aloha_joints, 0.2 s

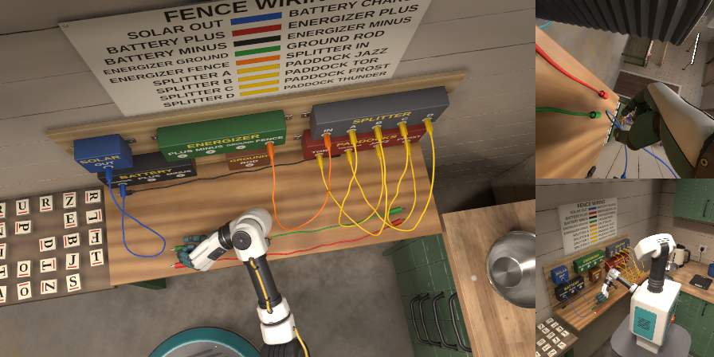R joints 19 29 97 95 -100 -138, 462 -182 66, 54 65 -54, -79 62 -4, 12, tips 15 28 124, 15 66 126, 7 43 74, -10 40 66, -21 39 60. Torso joints 428. Base. Camera 244 -339 1293, 26 -8 -96, -29 -96 0
[0.332, 0.505, 1.692, 1.659, -1.750, -2.412, 0.13, 0.015, 0.028, 0.124, 0.015, 0.066, 0.126, 0.007, 0.043, 0.074, -0.010, 0.040, 0.066, -0.021, 0.039, 0.060, 0.428, 0.000, 0.000, 0.000]

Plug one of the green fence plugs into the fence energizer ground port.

[0.421, 0.422, 1.502, 1.609, -1.888, -2.518, 0.13, 0.015, 0.028, 0.124, 0.015, 0.066, 0.126, 0.007, 0.043, 0.074, -0.010, 0.040, 0.066, -0.021, 0.039, 0.059, 0.429, 0.000, 0.000, 0.000]
